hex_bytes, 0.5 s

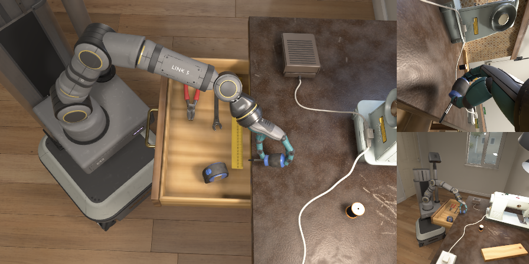R 185 906 309, 7 81 -58, 93 -27 -26, 47, tips 13 18 104, 18 77 106, 3 77 105. Camera 1087, 0 92 38, 100 0 0

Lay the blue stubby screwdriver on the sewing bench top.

977A988F381468D49699A800800800800800800800800800
